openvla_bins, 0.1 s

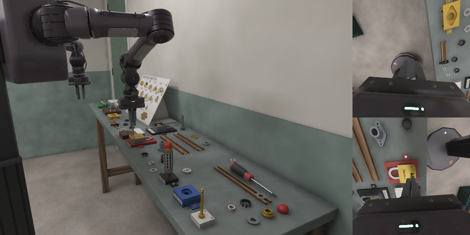R -201 26 1118, 1 97 26, -90 12 -43, 3. L -553 -119 1407, 1 97 26, 99 -4 11, 18. Base. Camera 411, -1 -97 -26

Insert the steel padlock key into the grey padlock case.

128 130 128 128 129 129 0 128 128 128 128 128 128 42 128 128 128
